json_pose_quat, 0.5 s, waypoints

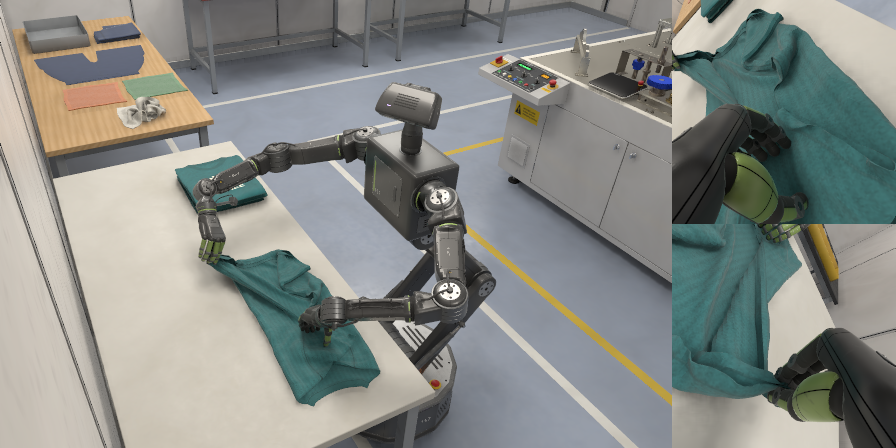R 640 -166 79, 35 18 -92, -14 98 14, 0, tips 18 44 125, 22 58 128, 5 50 127, -13 47 122, -27 49 109. L 449 239 19, 1 -1 -100, 1 100 -1, 50, tips 15 -14 124, 21 -79 126, 4 -79 125, -13 -80 121, -27 -82 109. Base. Camera 991 1309 1274, -39 -71 -58, -89 47 2
{"right": {"position": [0.640, -0.166, 0.079], "rotation": [0.183, -0.057, 0.978, 0.082], "gripper": 0.000, "thumb": [0.018, 0.044, 0.125], "index": [0.022, 0.058, 0.128], "middle": [0.005, 0.050, 0.127], "ring": [-0.013, 0.047, 0.122], "little": [-0.027, 0.049, 0.109]}, "left": {"position": [0.449, 0.239, 0.019], "rotation": [0.003, 0.003, 1.000, -0.005], "gripper": 0.050, "thumb": [0.015, -0.014, 0.124], "index": [0.021, -0.079, 0.126], "middle": [0.004, -0.079, 0.125], "ring": [-0.013, -0.080, 0.121], "little": [-0.027, -0.082, 0.109]}, "base": [0.000, 0.000, 0.000]}

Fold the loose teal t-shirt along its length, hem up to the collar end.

{"right": {"position": [0.635, -0.169, 0.084], "rotation": [0.185, -0.070, 0.977, 0.081], "thumb": [0.017, 0.065, 0.116], "index": [0.020, 0.039, 0.121], "middle": [0.005, 0.042, 0.123]}, "left": {"position": [0.448, 0.241, 0.015], "rotation": [-0.001, 0.000, 1.000, 0.001], "gripper": 0.053, "thumb": [0.016, -0.011, 0.124], "index": [0.022, -0.079, 0.126], "middle": [0.004, -0.081, 0.125], "ring": [-0.013, -0.079, 0.122], "little": [-0.028, -0.082, 0.109]}}
